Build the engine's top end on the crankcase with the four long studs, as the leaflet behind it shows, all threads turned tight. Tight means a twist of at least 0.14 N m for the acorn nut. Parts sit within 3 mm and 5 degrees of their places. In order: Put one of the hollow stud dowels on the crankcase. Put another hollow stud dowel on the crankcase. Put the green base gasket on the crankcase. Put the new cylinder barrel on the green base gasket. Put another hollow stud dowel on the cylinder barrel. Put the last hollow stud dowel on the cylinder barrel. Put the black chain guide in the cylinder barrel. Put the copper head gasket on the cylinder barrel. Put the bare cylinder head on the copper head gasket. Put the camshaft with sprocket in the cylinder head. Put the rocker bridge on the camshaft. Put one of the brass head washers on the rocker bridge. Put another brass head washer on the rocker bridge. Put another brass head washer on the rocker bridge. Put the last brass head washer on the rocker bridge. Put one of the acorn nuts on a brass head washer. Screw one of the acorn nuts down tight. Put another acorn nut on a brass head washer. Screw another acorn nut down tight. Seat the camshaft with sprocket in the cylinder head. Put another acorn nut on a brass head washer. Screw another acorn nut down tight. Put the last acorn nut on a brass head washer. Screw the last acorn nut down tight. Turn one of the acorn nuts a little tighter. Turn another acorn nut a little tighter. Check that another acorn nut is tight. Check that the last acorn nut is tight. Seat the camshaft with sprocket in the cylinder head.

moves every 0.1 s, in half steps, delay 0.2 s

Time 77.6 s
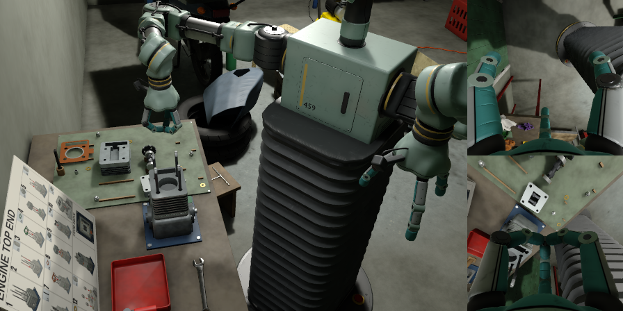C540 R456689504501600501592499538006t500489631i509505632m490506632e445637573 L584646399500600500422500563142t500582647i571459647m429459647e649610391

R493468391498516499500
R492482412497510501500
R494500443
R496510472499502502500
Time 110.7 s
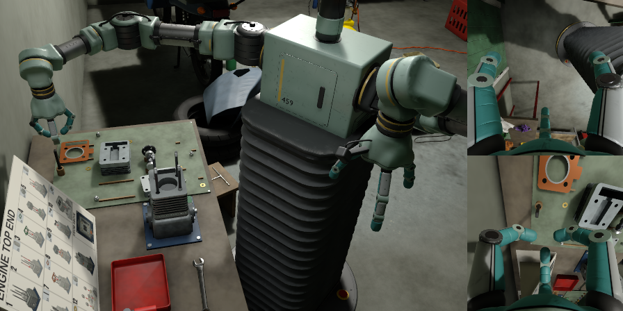C540 R373706515501600500598499482030t500477632i520512632m481511633e426640561 L570646404500600500422500563142t500582647i571459647m429459647e636610395

R500518500
R503508499
hold
hold
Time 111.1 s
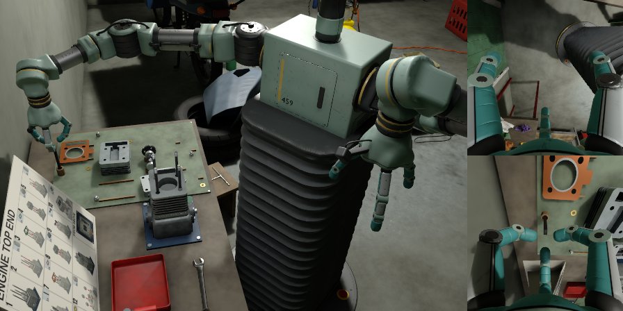C540 R369714518501600500597499476030t500477632i520512632m481511633e426644558 L570646404500600500422500563142t500582647i571459647m429459647e636610395

hold
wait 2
R505494499
hold
hold
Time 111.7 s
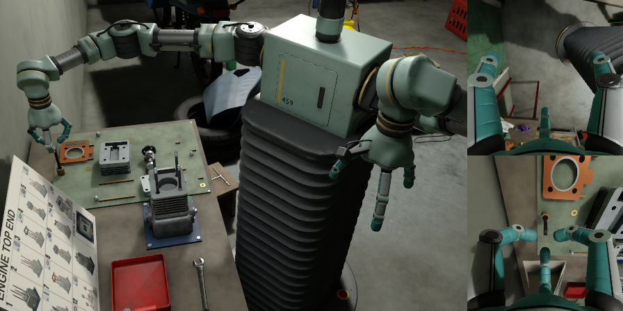C540 R369714517501600500597499476030t500477632i520512632m481511633e426644558 L570646404500600500422500563142t500582647i571459647m429459647e636610395

hold
R504498500500486500500
R503500502500472500500
R503502502500458500500
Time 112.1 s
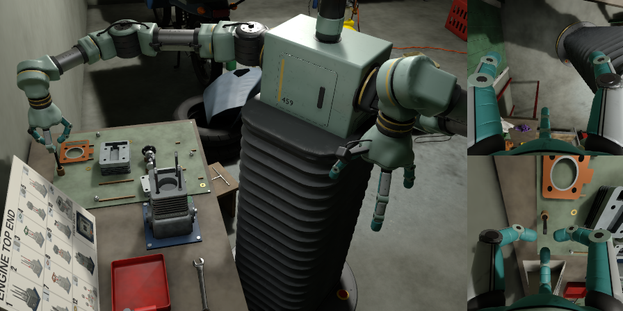C540 R369714517501600500597499476030t500477632i520512632m481511633e426644558 L570646404500600500422500563142t500582647i571459647m429459647e636610395

R503504502499450502500
R502504501499444502500
R503506502500442500500
R503504502502442501500
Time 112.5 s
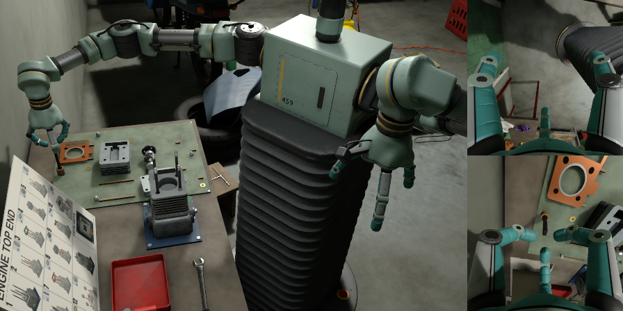C540 R369715517500600500600500503030t500477632i520512632m481511633e426644558 L570646404500600500422500563142t500582647i571459647m429459647e636610395

R503504502502442501500
R503504502499444502500
R503506502500444500500
R503512502500452500500
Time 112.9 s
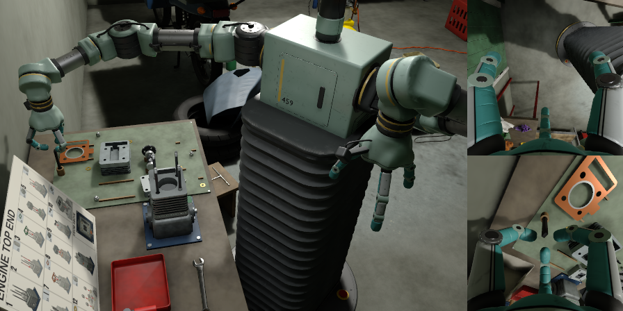C540 R369717517500600501592500539030t500477632i520512632m481511633e426645558 L570646404500600500422500563142t500582647i571459647m429459647e636610395

R502518501500460500500
R502524501500476500500
R503524502
hold
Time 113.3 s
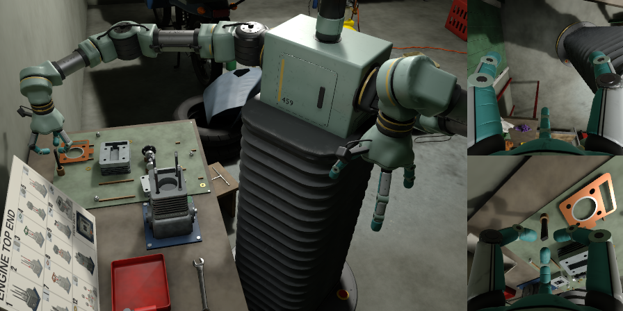C540 R369720518500600500577500564030t500477632i520512632m481511633e426645558 L570646404500600500422500563142t500582647i571459647m429459647e636610395

R503504502
hold
hold
Rt500505500i496497500m504498500
hold
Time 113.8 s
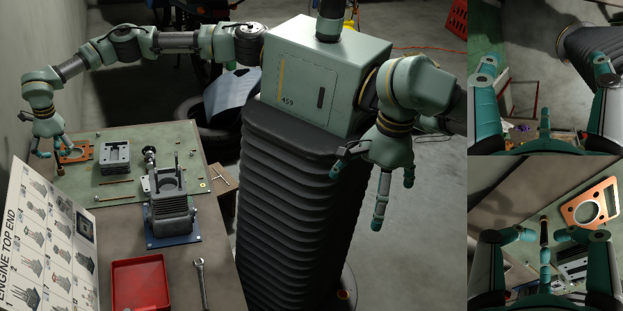C540 R369723518500600500575500566030t500477632i520512632m481511633e426647557 L570646404500600500422500563142t500582647i571459647m429459647e636610395

Rt500505500m504497500
Rt500504500i496498500m504497500
Ri496498500m504497500
Rt500503500i496498500m505498500
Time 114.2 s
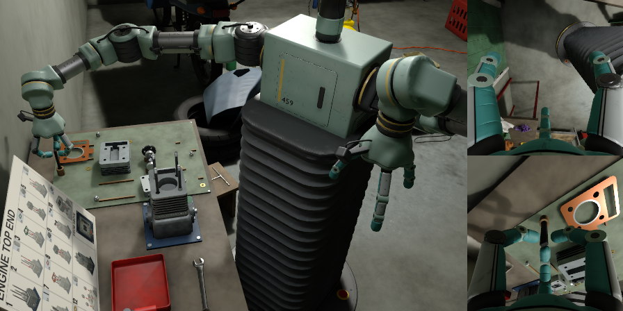C540 R369723518500600500575500566020t500482632i516509632m484509633e426647557 L570646404500600500422500563142t500582647i571459647m429459647e636610395

Rt500504500i496498500m505498500
Rt500504500i496498500m505498500
Rt500504500i496497500m504497500
Rt500499500i496497500m500499500
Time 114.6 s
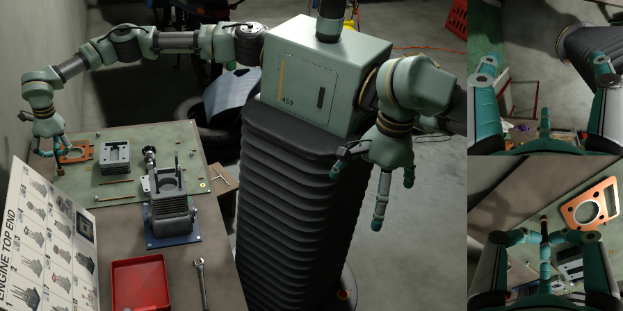C540 R369723518500600500575500566010t500486632i512507633m489506633e426647557 L570646404500600500422500563142t500582647i571459647m429459647e636610395

Rt500501499i498499498m502498498
Rt500504497i495498496m506497495
Rt500507495i493497494m509495493
Rm509494493
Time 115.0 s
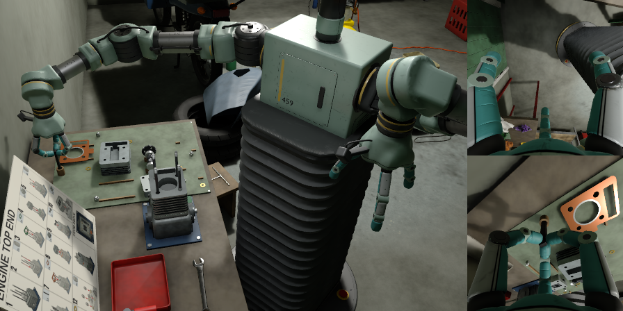C540 R369723518500600500575500566007t500487633i509505632m490505633e426647557 L570646404500600500422500563142t500582647i571459647m429459647e636610395

Rt500507496i494497496
Ri496498497m507491493
Ri497498498
Rm505490494
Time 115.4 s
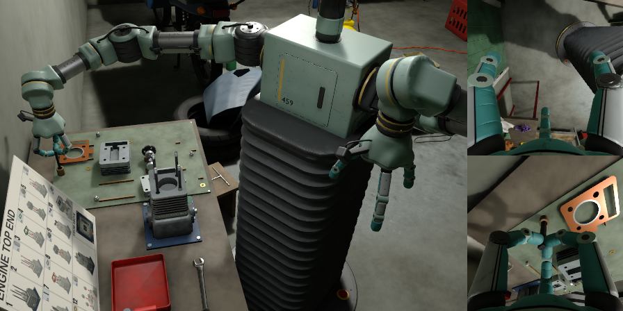C540 R369723518500600500575500566003t500488632i506503630m494508632e426647557 L570646404500600500422500563142t500582647i571459647m429459647e636610395

hold
hold
R504482498i496500498m504489494
R507462497
R512430496
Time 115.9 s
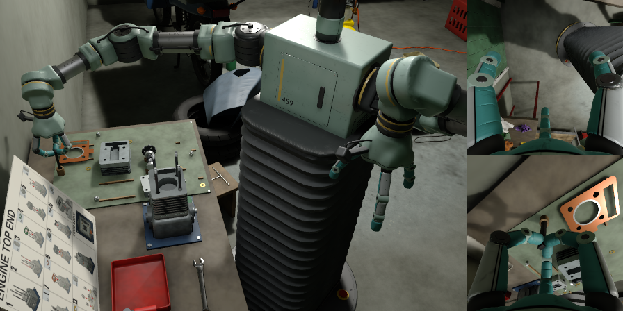C540 R369723518500600500575500566003t500488632i506503630m494507632e426647557 L570646404500600500422500563142t500582647i571459647m429459647e636610395

R523406493i499501500m503489495
R550396483498504499500t500506496i500502501m502490496
R578402474498506499500e508454545 Le498500499
R601416467498508499500m502490495
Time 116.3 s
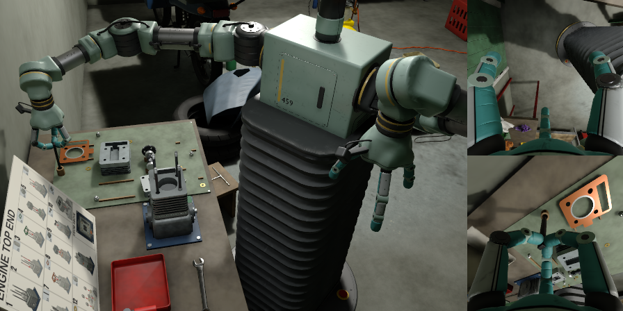C540 R371713517500600500575500566003t500488632i506503630m494507632e426642560 L569646404500600500422500563142t500582647i571459647m429459647e636610395

R613430463498510499500t500507495i496497496m503490494
R619440461498510496500i495497495m504489494
R622448459498512496500t500508495i494497495
R624452460498512496500t500507495i496499497m504488493
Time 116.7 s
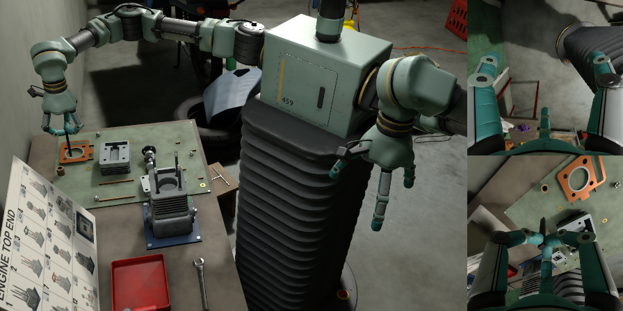C540 R387697511500600499578501562004t500488632i507504631m494507632e428635569 L570646404500600500422500563142t500582647i571459647m429459647e636610396

R627458459498512496500i495498496m504488494
R628460458496512495500
R628464458496512495500
R628466458496512495500
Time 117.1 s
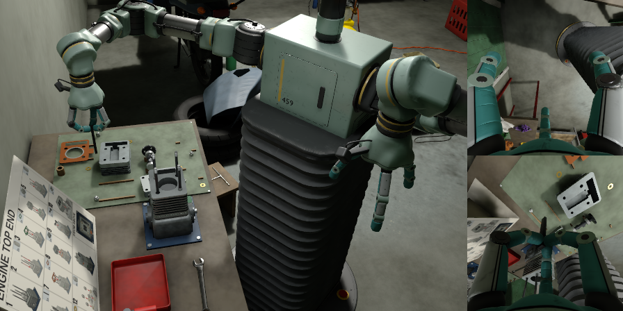C540 R409688504501600497583501556003t500488632i506503630m494507632e430634573 L570646404500600500422500563142t500582647i571459647m429459647e636610395

R628470458498512496500
R628472458498512496500e487484448
R630476459498512496500
R628480458498510496500
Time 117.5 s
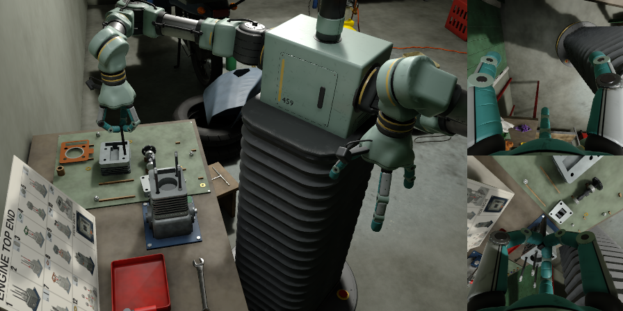C540 R432682496502600495587501550003t500488632i506503630m494507632e428633569 L570646404500600500422500563142t500582647i571459647m429459647e636610395

R624486460498508496500
R609496465498506496500
R589504472497506498500
R557512483
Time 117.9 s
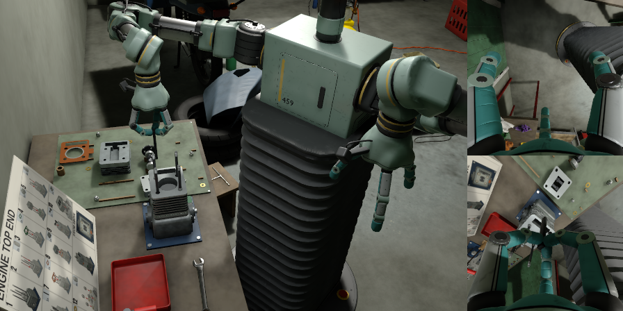C540 R455679488503600494590500544003t500488632i506503630m494507632e426630556 L570646404500600500422500563142t500582647i571459647m429459647e636610395

R530516492t500505496i498500498m501491496
R512512500m501491497
R503506502t500506496
hold
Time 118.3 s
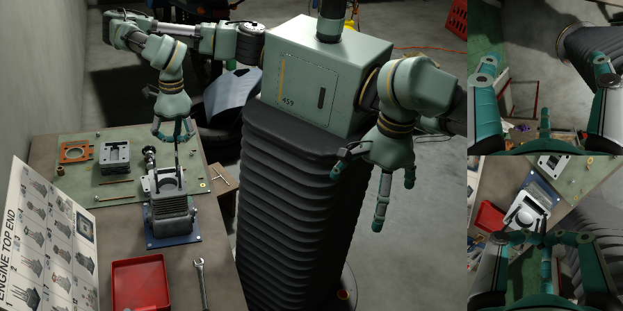C540 R467681484503600492591500542003t500488632i506503630m494507632e425631545 L570647404500600500422500563142t500582647i571459647m429459647e636610395

hold
hold
hold
hold
hold
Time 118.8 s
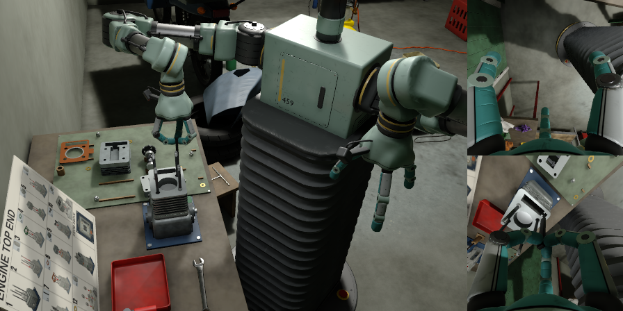C540 R468682484504600492591500542003t500488632i506503630m493507632e425632545 L570647404500600500422500563142t500582647i571459647m429459647e636610395

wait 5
R501500503
hold
hold
R501498503
hold
hold
R501502503502496501500
R501506503504492500500
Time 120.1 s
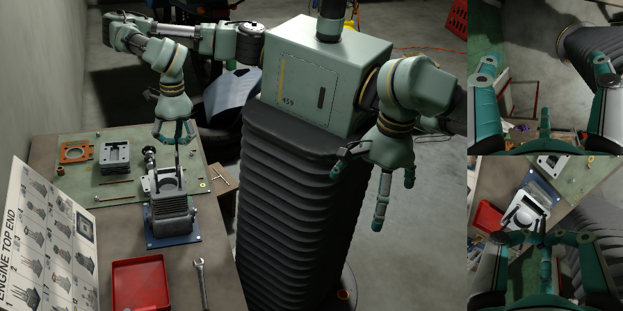C540 R468682484504600492591500542003t500488632i506503630m493507632e425632545 L570647404500600500422500563142t500582647i571459647m429459647e636610395

R502508504506490501500
R502506504503490502500
hold
R501500503500496500500
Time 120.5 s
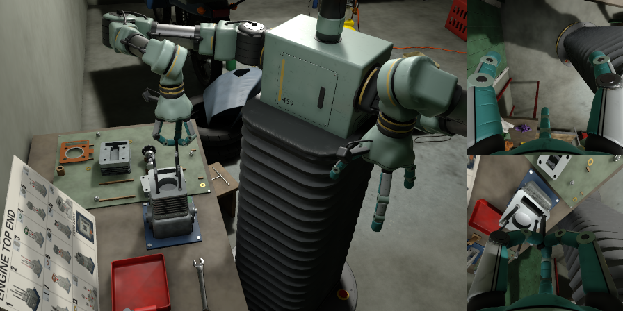C540 R468683484504600494589499545003t500488632i506503630m493507632e425632544 L570647404500600500422500563142t500582647i571459647m429459647e636610395

hold
hold
hold
hold
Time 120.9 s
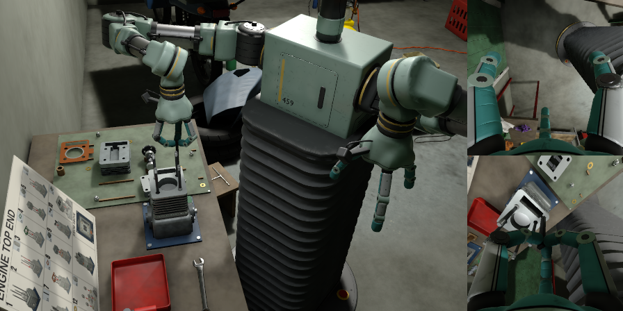C540 R468684484503600495588499548003t500488632i506503630m493507632e425632544 L570647404500600500422500563142t500582647i571459647m429459647e636610395

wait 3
R502500501
R502504501
R502506501
R501508503
R501508503
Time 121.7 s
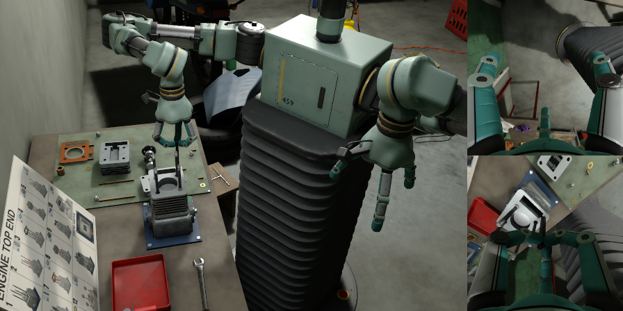C540 R468684484504600495588499548003t500488632i506503630m493507632e425632544 L570647404500600500422500563142t500582647i571459647m429459647e636610395

R501508503
R502506501
hold
hold
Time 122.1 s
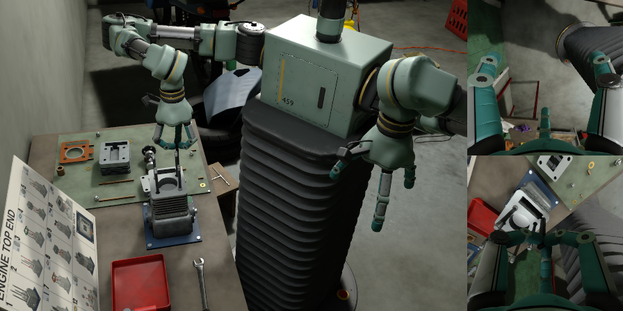C540 R468686484504600495588499548003t500488632i506503630m493507632e425634544 L570647404500600500422500563142t500582647i571459647m429459647e636610395

hold
R501508503
R501520503500498500500
R501534503
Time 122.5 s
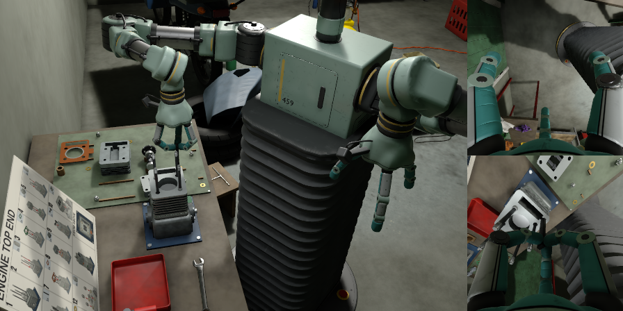C540 R468687484504600495588499548003t500488632i506503630m493507632e425634544 L570647404500600500422500563142t500582647i571459647m429459647e636610395

R501540503500496500500
R501544503
R501542503
R501536503500498500500
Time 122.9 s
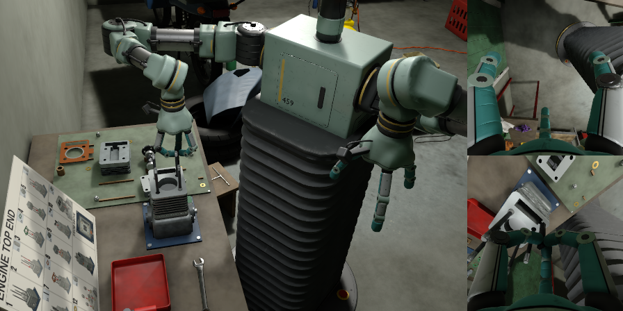C540 R468693484504600496587499549003t500488632i506503630m493507632e425637544 L570647404500600500422500563142t500582647i571459647m429459647e636610395

R501526503
R501514503
hold
hold
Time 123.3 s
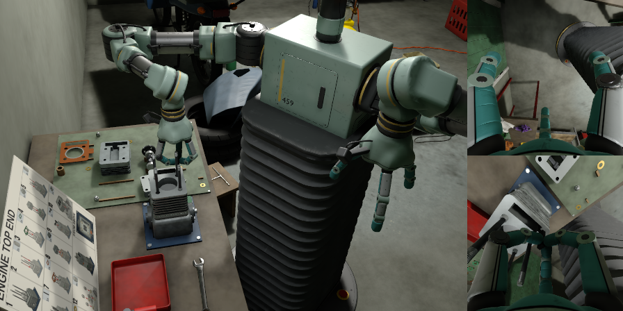C540 R468700484504600496586499550003t500488632i506503630m493507632e425641544 L570647404500600500422500563142t500582647i571459647m429459647e636610395

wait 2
R502502501
R502504501
R502508501
R501508503
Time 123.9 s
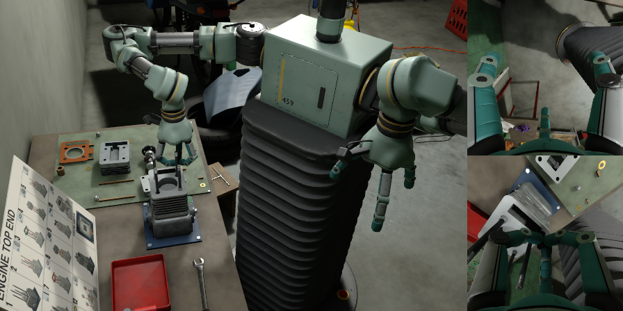C540 R467701484504600496586499550003t500488632i506503630m493507632e425642544 L570647404500600500422500563142t500582647i571459647m429459647e636610395

R501510503
R499510502
R500510500497498501500
R500510500
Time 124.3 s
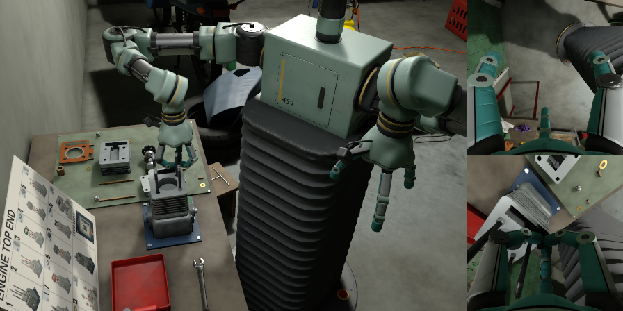C540 R468703484504600496586499550003t500488632i506503630m493506633e425643544 L570647404500600500422500563142t500582647i571459647m429459647e636610395

R502508501t500505497i499500500m501493497
R502506501t500506497i498500499m502492496
R502504501
Rt500505498m506495496
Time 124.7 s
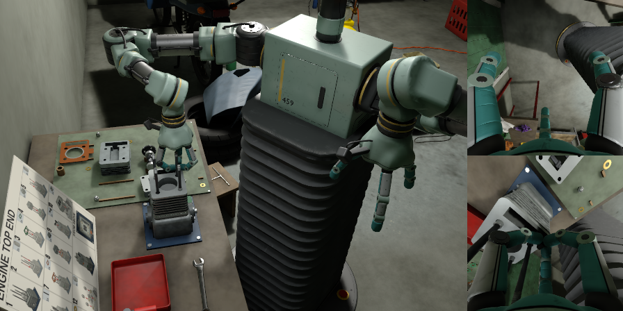C540 R467705484504600495586499551003t500488632i506503630m493506633e425644545 L570646404500600500422500563142t500582647i571459647m429459647e636610395

Rt500504498i499500500m505496496
R501498503t500505497i498499499m507495495
Rm506494495
hold
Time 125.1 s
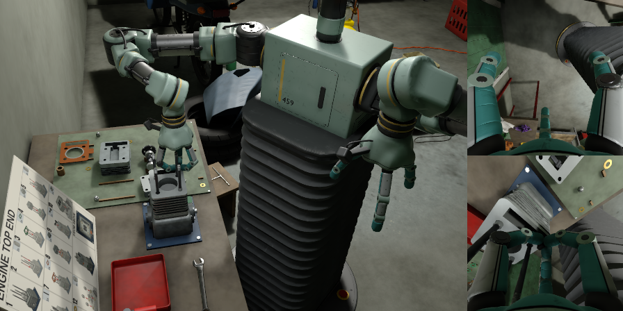C540 R467705484504600495586500551003t500488632i506503630m492507632e425644545 L570647404500600500422500563142t500582647i571459647m429459647e636610395

R502498501m505493496
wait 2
Rt500504498m504495497
R502494501t500502499i499500500m501498499
R502480501502500501500t500499500i501500500m499500500
